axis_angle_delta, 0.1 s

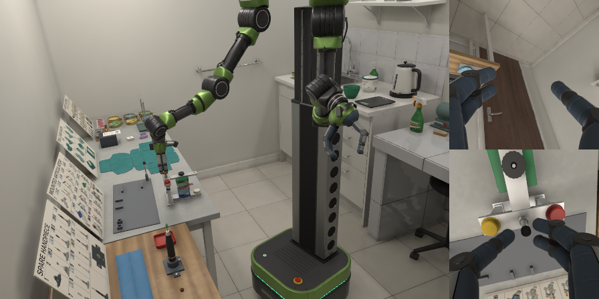R 648 -239 965, 3 9 -99, 42 90 10, 21, tips 0 -20 145, 12 19 147, -12 18 147. L 388 562 1228, 41 46 -79, -38 87 31, 67, tips 0 42 145, 12 -42 147, -12 -41 147. Base. Camera 1247 1199 1705, -50 -77 -40, -81 58 -8

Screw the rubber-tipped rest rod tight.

right position: 0.2 0.3 0.0; rotation: -0.02 -0.02 1.00 36.5; gripper: 2.1; thumb: 0.0 0.0 0.0; index: 0.0 0.1 0.0; middle: 0.0 0.0 0.0
left position: 0.0 0.0 0.0; gripper: 6.7; thumb: 0.0 0.0 0.0; index: 0.0 0.0 0.0; middle: 0.0 0.0 0.0
base: 0.0 0.0 0.0
